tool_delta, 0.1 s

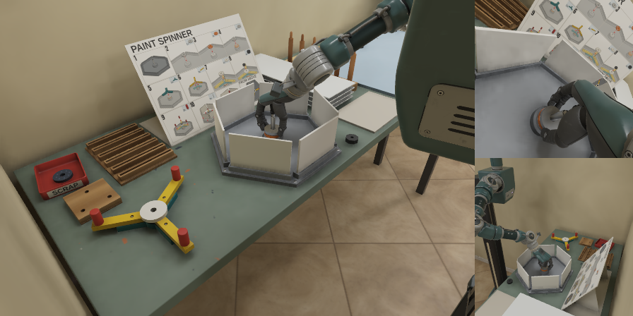R 71 482 774, -1 100 -1, -69 0 72, 39, tips 15 16 124, 24 69 125, 7 71 125, -10 43 56, -22 42 52. Base. Camera 529, -3 60 80, 100 5 0

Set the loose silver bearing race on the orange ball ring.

R500500500500500500522t504483499i499505499m501506499r500500500l501499502 B500500500
